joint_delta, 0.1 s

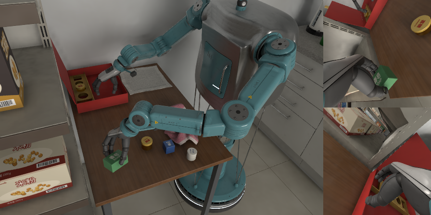R joints 38 30 -36 101 11 -77 42, 573 -226 103, 12 -5 -99, 99 -9 13, 59, tips 15 10 125, 21 84 126, 4 84 126. L joints 74 31 -74 71 64 -53 -36, 644 192 117, 31 33 -89, -42 89 19, 45, tips 16 -15 125, 21 -75 125, 4 -76 125. Torso joints 318. Base. Camera 754 778 827, -34 -70 -63, -91 40 4

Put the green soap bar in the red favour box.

R491483468551511482472501t500500500i500500500m500500500 L500500500500500500500486t499486498i500508499m500505499 B500500500
